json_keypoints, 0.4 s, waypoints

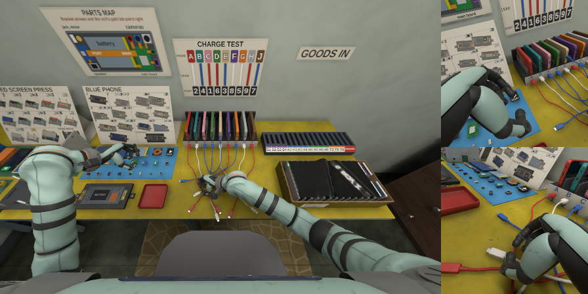R 347 85 820, -27 50 -82, 88 48 0, 4, tips 15 27 89, 15 51 90, 6 36 61. L 378 285 1012, 3 -57 -82, -100 -4 0, 14, tips 14 -21 91, 14 -58 91, 6 -37 62. Base. Head 0 49. Camera 98 0 1442, 62 0 -79, 0 -100 0
{"right": {"points": [379.6, 24.2, 918.7, 336.0, 78.9, 820.4, 357.3, 90.4, 820.4], "thumb": [14.6, 26.7, 89.2], "index": [15.3, 50.5, 89.9], "middle": [5.6, 36.5, 60.9]}, "left": {"points": [374.3, 353.8, 1110.7, 360.6, 284.4, 1012.3, 394.6, 285.9, 1012.4], "thumb": [14.0, -20.8, 90.6], "index": [14.1, -57.8, 91.4], "middle": [5.5, -36.9, 61.9]}, "base": [0.0, 0.0, 0.000], "head": [-0.003, 0.850]}

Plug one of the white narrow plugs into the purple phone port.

{"right": {"points": [369.1, 42.0, 894.7, 324.7, 96.2, 796.4, 348.7, 109.1, 796.4], "thumb": [14.7, 25.2, 90.4], "index": [14.4, 54.2, 91.8], "middle": [5.3, 36.6, 62.4]}, "left": {"points": [374.2, 354.6, 1110.4, 360.0, 284.8, 1012.2, 395.3, 286.4, 1012.3], "thumb": [13.1, -19.8, 90.6], "index": [14.1, -57.9, 91.4], "middle": [5.6, -37.0, 61.8]}, "base": [-0.1, 0.1, 0.000]}
